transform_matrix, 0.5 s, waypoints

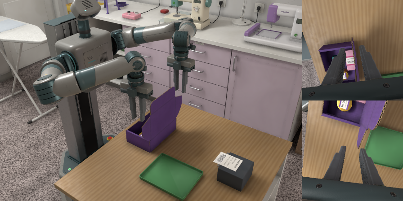R 615 -246 231, 1 -1 -100, 99 13 1, 32. L 632 61 228, 0 0 -100, 100 0 0, 32. Base. Camera 1325 -1060 993, -52 67 -53, 80 60 -3
right matrix: -0.133 0.991 0.013 0.615 0.991 0.133 -0.013 -0.246 -0.014 0.011 -1.000 0.231; gripper: 0.032
left matrix: -0.002 1.000 0.001 0.632 1.000 0.002 -0.003 0.061 -0.003 0.001 -1.000 0.228; gripper: 0.032
base: 0.000 0.000 0.000

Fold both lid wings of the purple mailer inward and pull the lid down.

right matrix: -0.003 1.000 0.004 0.634 1.000 0.003 0.002 -0.235 0.002 0.004 -1.000 0.227
left matrix: -0.013 1.000 -0.006 0.632 1.000 0.013 0.000 0.061 0.000 -0.006 -1.000 0.228
